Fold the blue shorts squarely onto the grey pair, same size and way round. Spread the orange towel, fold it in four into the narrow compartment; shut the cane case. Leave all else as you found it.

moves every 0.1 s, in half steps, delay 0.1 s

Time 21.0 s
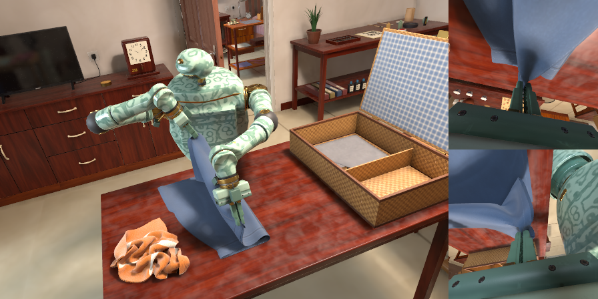C530 R457645528544588517464500593003e364619529 L492681438515591461593500536004e526631519

hold
hold
hold
hold
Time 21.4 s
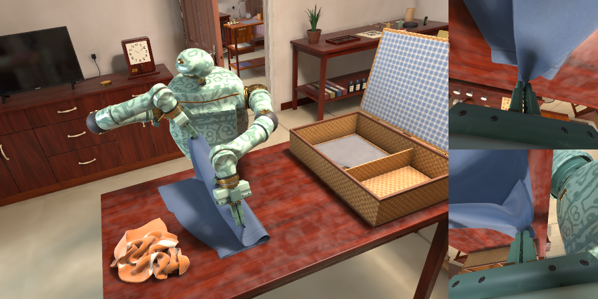C530 R457645528544588517464500593003e364619529 L492681438515591461593500536004e526631519

hold
hold
hold
hold
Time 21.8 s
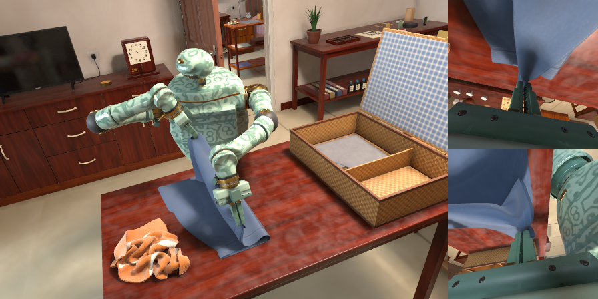C530 R457645528544588517464500593003e364619529 L492681438515591461593500536004e526631519

hold
hold
hold
hold
hold
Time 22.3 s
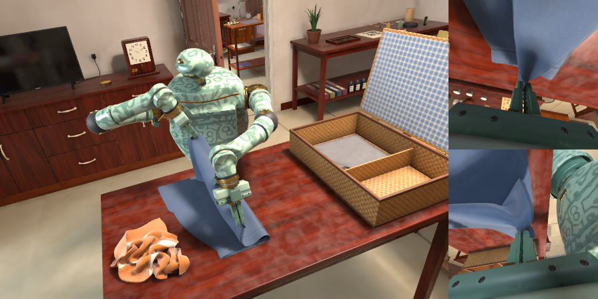C530 R457645528544588517464500593003e364619529 L492681438515591461593500536004e526631519

hold
R511490508 L509488505
R519480513 L517478507
R525476515 L522474509
R525476515 L520476508
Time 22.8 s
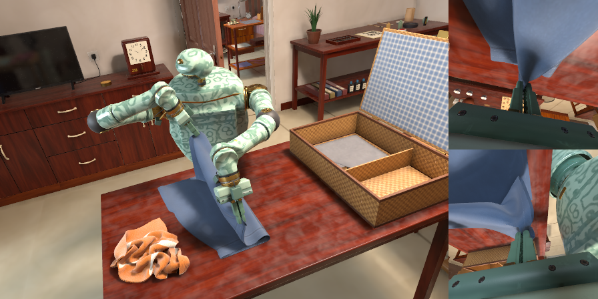C530 R459643529544588517464500593003e366617528 L494678439516591461593500536004e528630519

R523476516 L520474508
R523476516 L520474508
R523476516 L520474508
R525478515 L520476508
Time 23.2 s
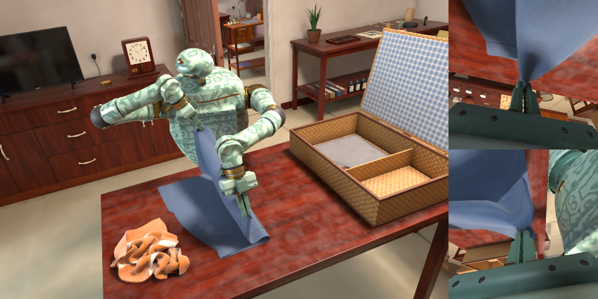C530 R464638532544588517464500593003e372612527 L498673440515591461593500536004e534627520

R527480514 L522480509
R529484515 L525484510
R533484517 L527484509
R533484517 L525484510
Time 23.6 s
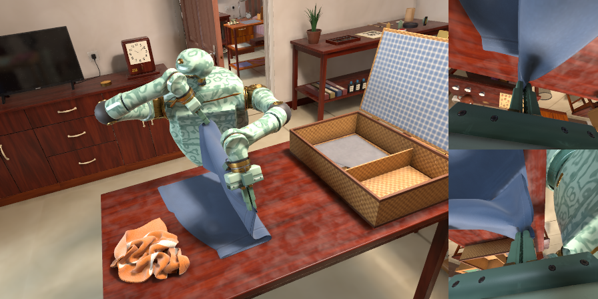C530 R470634535544588517464500593003e378608526 L503669442515591461593500536004e539625521

R532486516 L523486511
R529486515 L522486509
R518490509 L514490506
R504496505
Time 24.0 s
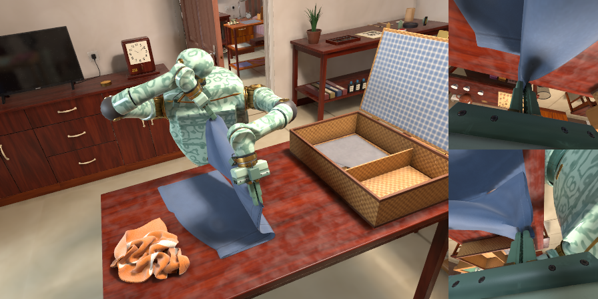C530 R478631538544588517464500593003e385604526 L508666444516591461593500536004e544624523

hold
hold
hold
hold
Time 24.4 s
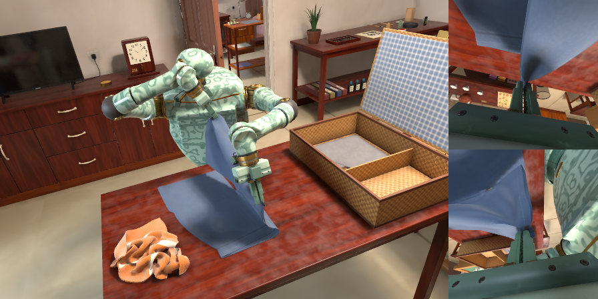C530 R478631539544588517464500593003e385604525 L509665444516591461593500536004e545623523

hold
hold
hold
hold
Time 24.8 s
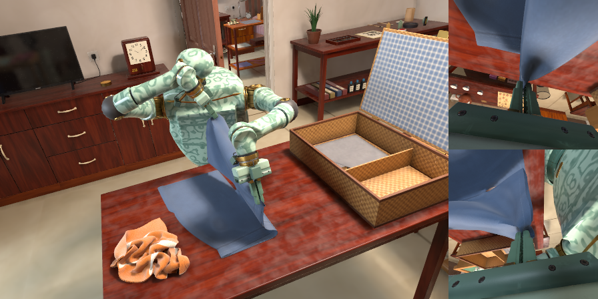C530 R478631539544588517464500593003e385604525 L509665444516591461593500536004e545623523

hold
hold
hold
hold
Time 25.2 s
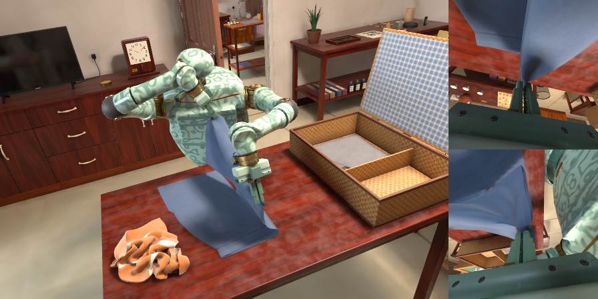C530 R478631539544588517464500593003e385604525 L509665444516591461593500536004e545623523

hold
hold
hold
hold
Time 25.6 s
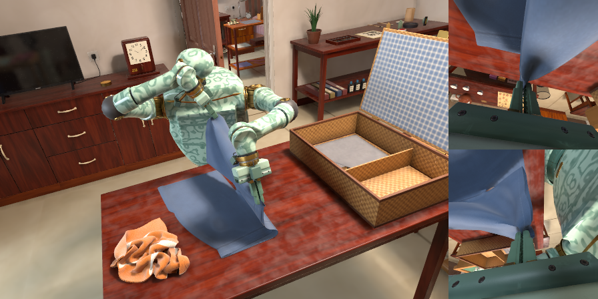C530 R478631539544588517464500593003e385604525 L509665444516591461593500536004e545623523

hold
R504514503 L500508500
R506528504 L500516500
R507534505 L498518501
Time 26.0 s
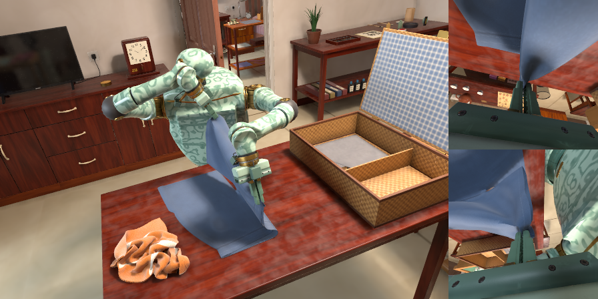C530 R479632539544588517464500593003e385605525 L509666444516591461593500536004e545624523

R507532505 L498516501
R507532505 L498518501
R506532504 L498518501
R495530498 L492516497498500501500
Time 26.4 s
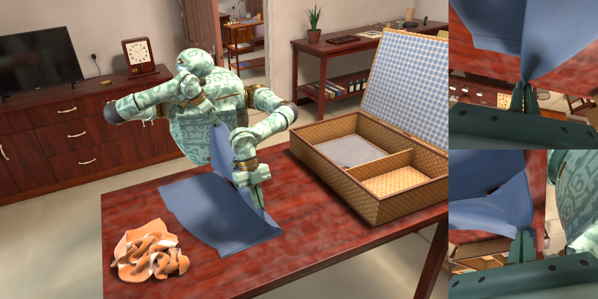C530 R480640540544588517464500593003e386609523 L508671444516591461593500536004e545626523

R482526495501500497500 L484514494
R474524492502500495500 L479514493
R474524492502500495500 L479516493
R475524494503500496500 L480516494497500499500
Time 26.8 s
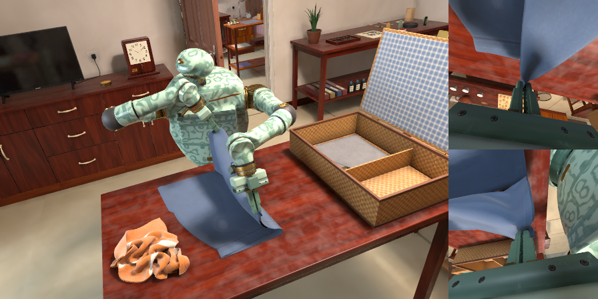C530 R477646538546587518464500593003e382615522 L505674443515591460593500536004e542628522

R477524493503500496500 L481514493
R476524492500500496500 L480514494
R474526492501500497500 L480514494
R471524492501500497500 L481512493497502499500
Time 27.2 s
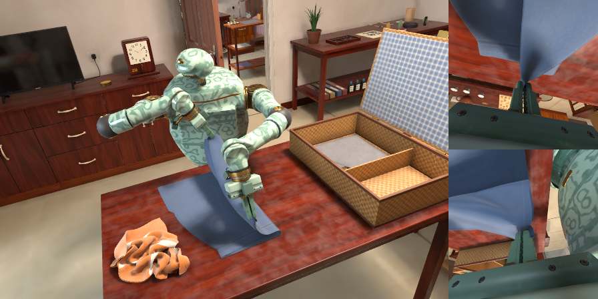C530 R472652536549585519464500593003e375622523 L501678441516590460593500536004e538630520

R469522491503500496500 L486510494
R468520489503500496500 L487510495
R468522489501500497500 L485510496
R468522489501500497500 L484510494
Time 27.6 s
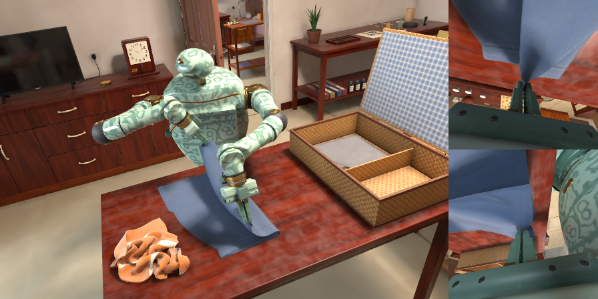C530 R465657534551584520464500593003e367629525 L497681439516590459593500536004e534632520

R468520489501500497500 L484510494
R469520491500500496500 L487510495
R469522491500500496500 L487510495497500499500
R468522489501500497500 L486508494
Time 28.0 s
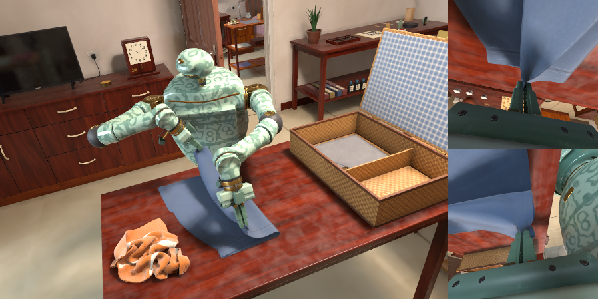C530 R458662531554582520464500593003e359635530 L494684438516590459593500536004e529634519

R468522489503500496500 L484510494
R468522489 L485510496
R470520488501500497500 L485510496
R470520488501500497500 L487510495
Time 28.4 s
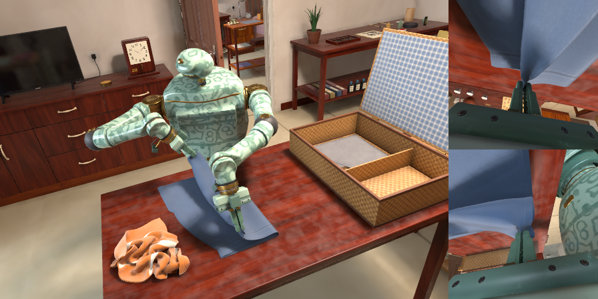C530 R451668528556580522464500593003e352641535 L491687437516589458593500536004e525636519

R468522489501500497500 L486510494
R468524489501500497500 L487508495497500499500
R469524491501500497500 L489506496
R471524490501500497500 L492506497
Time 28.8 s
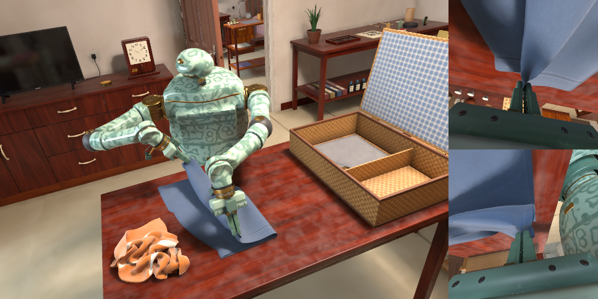C530 R444673525558579522464500593003e347645541 L488689435516589457593500536004e520637519

R470522488501500497500 L492508497
R470522488501500497500 L490508498
R469524491501500497500 L492506497497500499500
R468524489501502497500 L491506495
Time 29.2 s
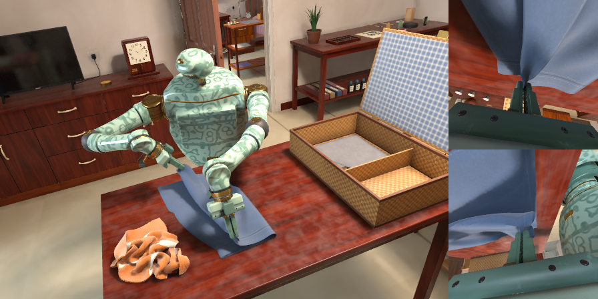C530 R437679523560577523464500593003e342648546 L486691435516589457593500536004e516639519

R470524488503502496500 L491506495
R470524488503500496500 L492508497
R470524488501500497500 L490508498
R471522492499500498500 L492506497
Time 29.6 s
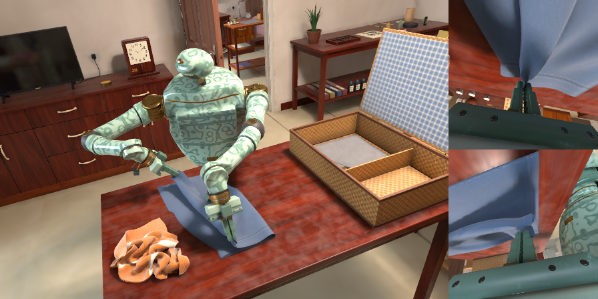C530 R430684520562575524464500593003e339650552 L484693434517588456593500536004e512640520

R473522491501500497500 L495504498
R475522490501500497500 L496504500
R475524490501500497500 L495506498
R473524491 L495504498
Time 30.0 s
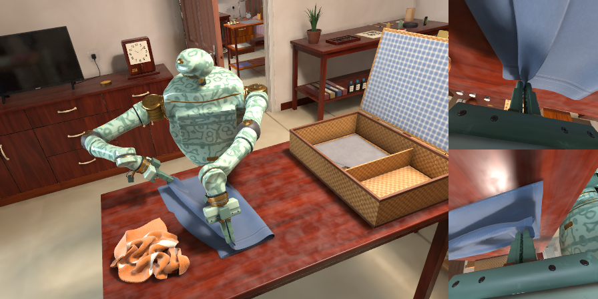C530 R424690518563573525464500593003e337652555 L482695433517588456593500536004e508641521

R476520492501500497500 L496504500
R487512495
L498500501
hold
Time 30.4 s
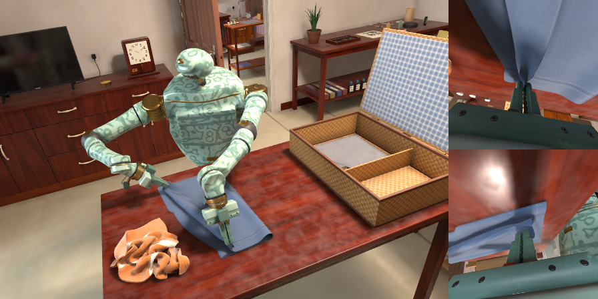C530 R419694516565572525464500593003e336653557 L481696433517588456593500536004e505642521

R499498503
hold
R498500501
R493506503 L500502500
R489508505500500500514 L497504499500500500510
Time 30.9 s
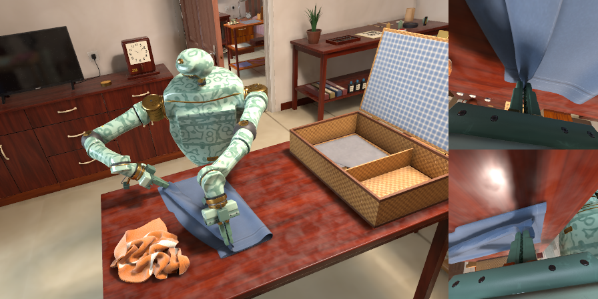C530 R419695516565572525464500593003e336653558 L481696433517588456593500536004e505642521

R491504504 L496500500499500498509
R495498503500500500516 L496496500499500498512
R498496501 L497494499
R498494501500500500517 L496494502500500500514
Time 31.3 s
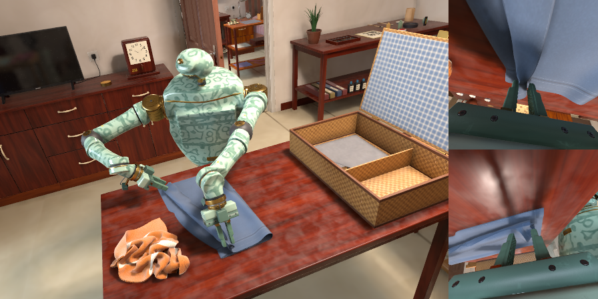C530 R417696517565572525464500593033e335653559 L480696432517588456593500536026e500642523

L496494502
R497492504498500501508 L496490502500500500506
R495478503498500505500 L497480504e529488491
R493466499497500508509 L497470508500500500507e551482486
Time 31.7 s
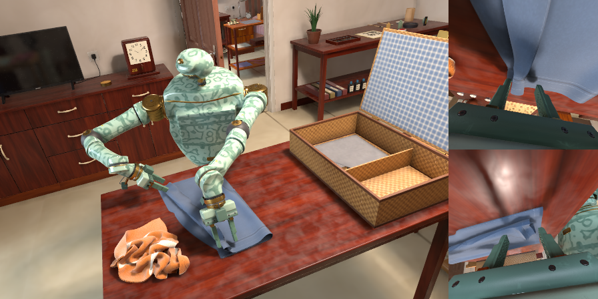C530 R416695517565572525464500593058e335652559 L480695432517588456593500536046e498641523

R495462498497500508500 L501468511e543480488
R494462501497500508508 L500466509500500500507e529480495
R493462499497500508500 L498466510
R494464496496500511500 L503468516501496502500
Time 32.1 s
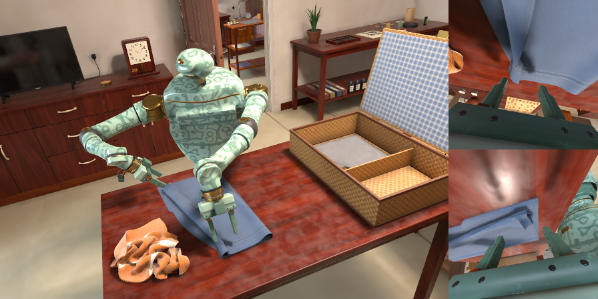C530 R415687516560576523464500593075e334649559 L479689434517588456593500536060e507637521

R490468489495500513500 L524466535502488508500
R488470484494500516500 L539466554503482512505
R487470482493500517500 L550466562506480513500
R484472481493500517500 L548466563508480512500
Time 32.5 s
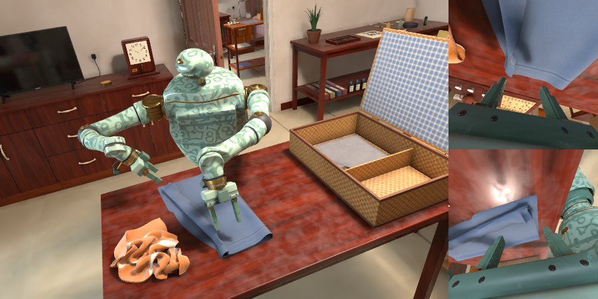C530 R413680514552583520464500593075e335645556 L483681441516589458590504543065e523632519

R482472480493500517500 L546466562506480513500
R483470479493500517500 L546466562506478513505
R484470481494500516500 L546466562508478512500
R487474482494500516500 L544468563508478512500
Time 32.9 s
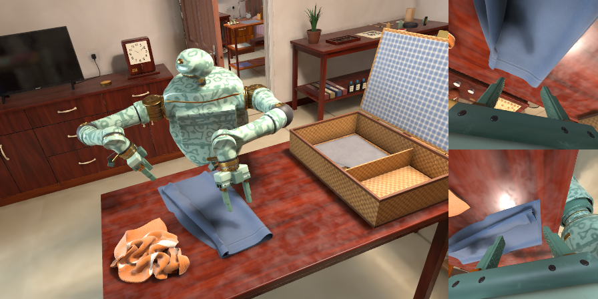C530 R409673509541590515464500593075e337640552 L494674455514592464582510557070e542626522

R493480481494500514500 L539476563508474512500e558466528
R498482481494500512500 L537482562508470512500
R500484482496500511500 L533484564507470510500
R500484482496500511497 L533486564507470510500
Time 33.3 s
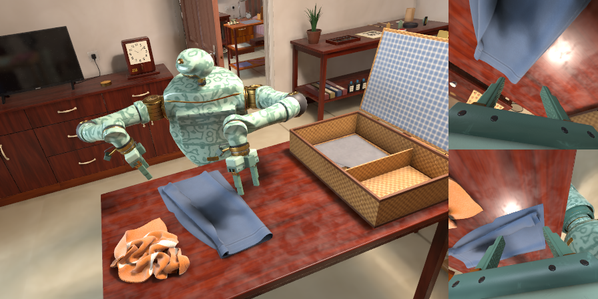C530 R407668504532594512464500593075e340636548 L503668468512595470568514572070e555619528

R499484480496500511500 L532486562508470512500
R500484482496500511500 L532484562508470512500
R500484482495500509500 L532484562507470510500
R499484480495500509500 L533484564507470510500
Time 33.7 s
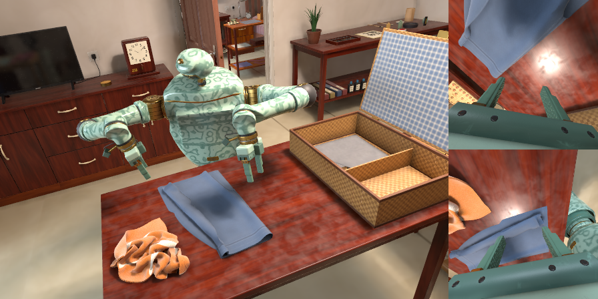C530 R407665500524597510464500593072e344633544 L510665481510597477550515585070e566614535

R499484480496500511500 L530484563507470510500
R500484482496500511497 L530486563509470509500e537476544
R500484482495500509497e514476489 L532484562508470512500e531456556
R499484485495500509497e514478491 L527486556507474510500e524446559
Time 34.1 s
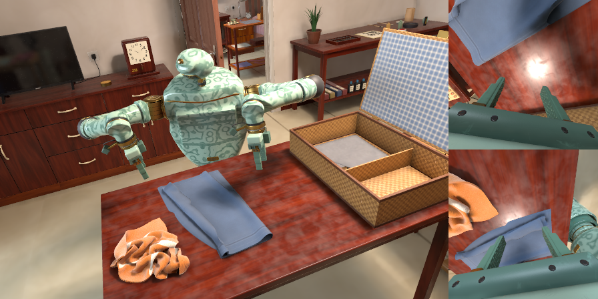C530 R407662495517598507464499593072e347629540 L517662495508598483528514595070e575609544

R499490494 L516490532504486505500e510464535
R499498498
hold
hold
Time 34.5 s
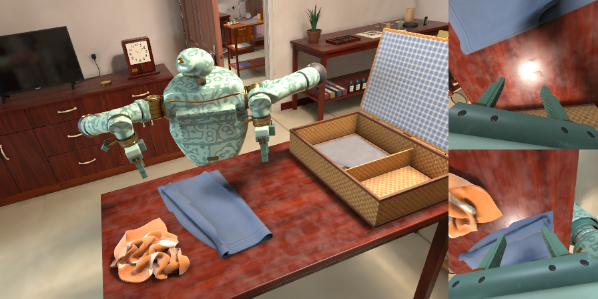C530 R407660493513599505464500593069e349626539 L521660502505599487516512598070e578602552

hold
R501498502
hold
hold
hold
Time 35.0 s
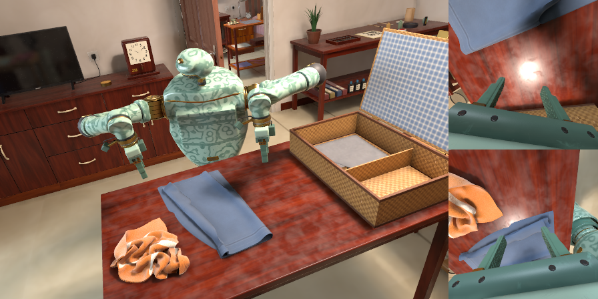C530 R407660493513599505464500593069e349626539 L521660502505599487516512598070e578602552

L473510513503512501497
L447522523505524502500
L439526525507530501500
L439526525507530501494
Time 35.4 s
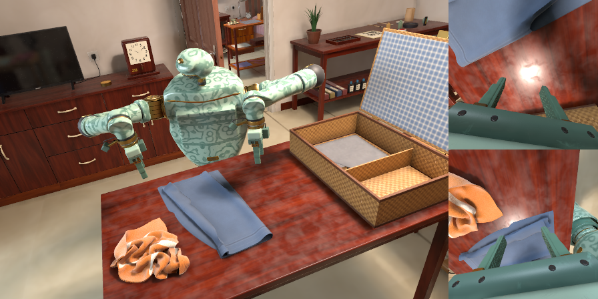C530 R407660493513599505464500593069e349626539 L514663505503599489527509596067e575602549

L439526525507528501500
L441524524507528501500
L441524524508528503500
L439526525508528503495
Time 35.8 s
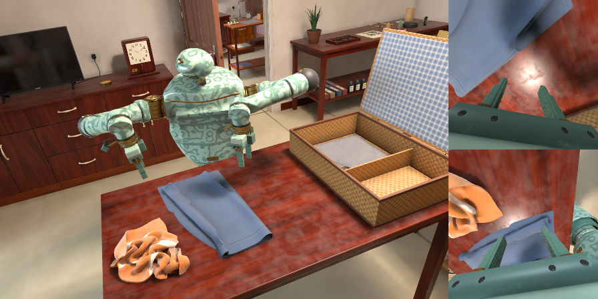C530 R407660493513599505464500593069e349626539 L500669511502600494548504588061e568603542

L440526527507530501500
L441526526507530501500
L443534525503528501500
L445540524501528502496
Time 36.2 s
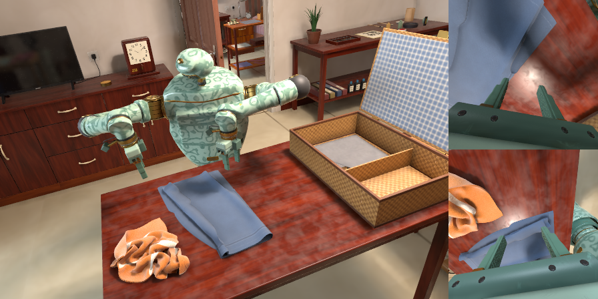C530 R407660493513599505464500593069e349626539 L487676516501600500566500575056e558606534

L447542523501528502500
L447544523500528500500
L445544524500528500500
L450542524498526501500
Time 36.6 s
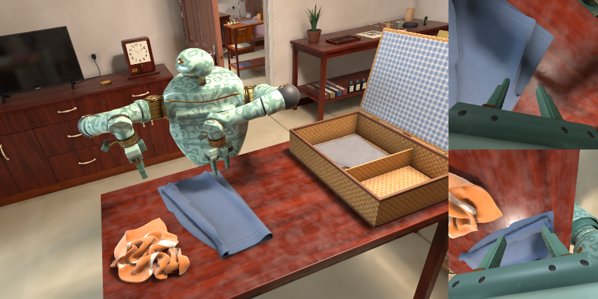C530 R407660493513599505464500593069e349626539 L475686522501600500581499559052e547611527

L468536517499516503500e472536483
L490528507501506502497
L498526501
L497526504
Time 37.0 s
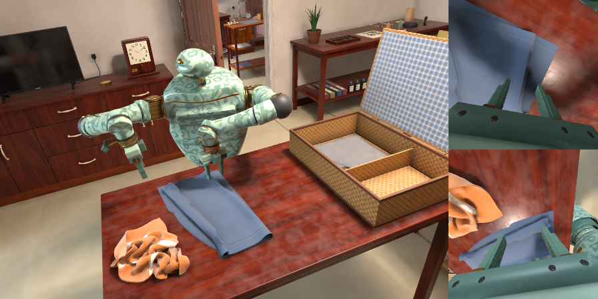C530 R407660493513599505464500593069e349626538 L469693524500600500587500550049e540618523

L497526504
L499524503
L499514503
hold
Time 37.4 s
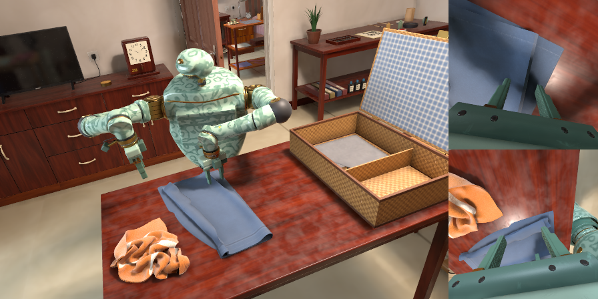C530 R407660493513599505464500593069e349626539 L469699525500600500587500550049e539622522

hold
hold
L500506500
L500510500500500500491
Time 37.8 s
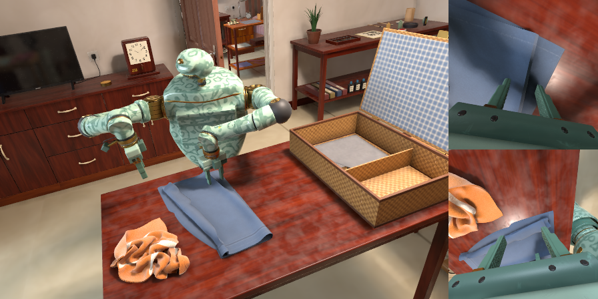C530 R407660493513599505464500593069e349626539 L469699525500600500587500550049e539622522

L500508500
L499502498497500499493
hold
L498498501500500500492
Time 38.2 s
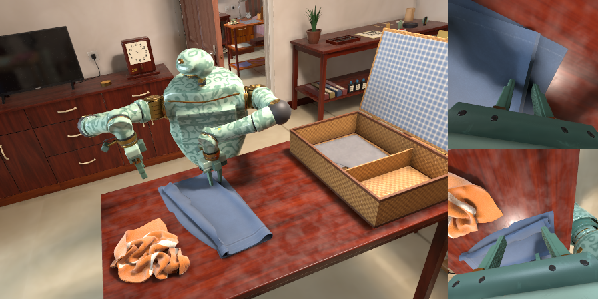C530 R407660493513599505464500593069e349626539 L468701525500600499587500550033e538623521

L498498501
L497500499500500500491
hold
L498498501500500500493
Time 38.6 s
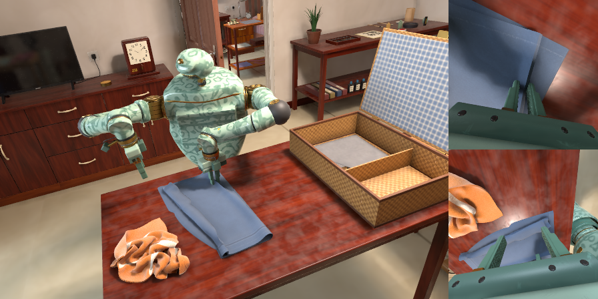C530 R407660493513599505464500593069e349626539 L468701524500600500587500550016e538623521

L498498501
L497498499500500500495
hold
L498500501
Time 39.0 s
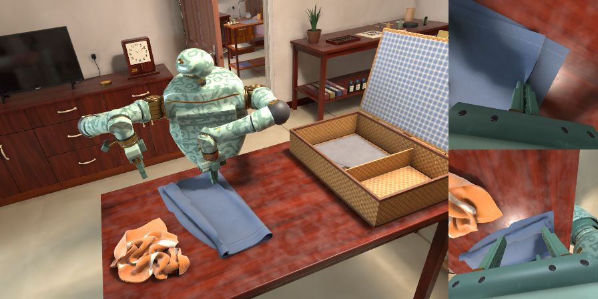C530 R407660493513599505464500593069e349626539 L468701524500600500587500550002e537623521

hold
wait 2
L504496503
L509492505500502500500
L510490506
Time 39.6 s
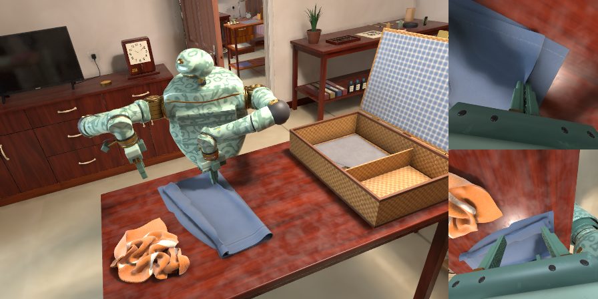C530 R407660493513599505464500593069e349626539 L468700524500600500587500550002e537623521

L510492506500502500500
L510496506500504500500
L512498507
L513498509500504500500
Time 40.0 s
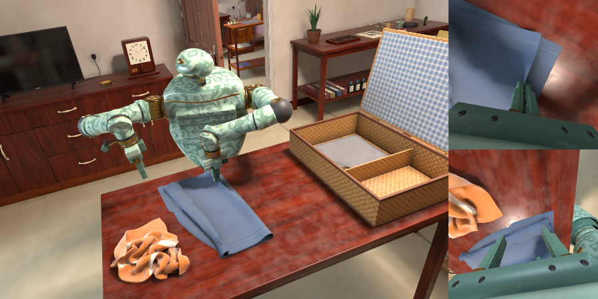C530 R407660493513599505464500593069e349626539 L470699525500600500588500548002e540622522

L513498509
L512498507502504499500
L514498506
L514498506500504500500
